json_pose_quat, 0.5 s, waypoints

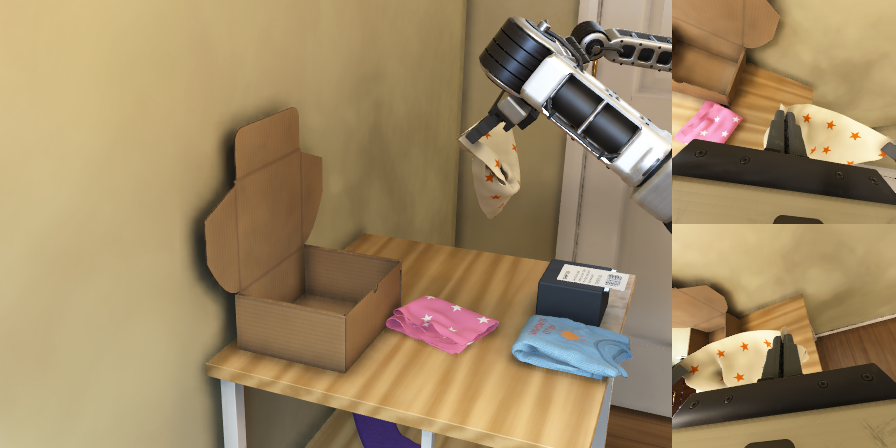R 581 -169 315, 63 36 -68, 30 -93 -21, 3. L 514 36 315, 72 9 -69, 31 -93 20, 2. Base. Camera -257 1237 652, 64 -69 -34, -74 -68 0
{"right": {"position": [0.581, -0.169, 0.315], "rotation": [0.155, -0.912, -0.104, -0.365], "gripper": 0.003}, "left": {"position": [0.514, 0.036, 0.315], "rotation": [0.030, 0.899, 0.188, 0.396], "gripper": 0.002}, "base": [0.000, 0.000, 0.000]}

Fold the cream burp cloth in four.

{"right": {"position": [0.595, -0.164, 0.321], "rotation": [0.154, -0.911, -0.103, -0.369], "gripper": 0.002}, "left": {"position": [0.528, 0.041, 0.319], "rotation": [0.032, 0.898, 0.186, 0.398]}}
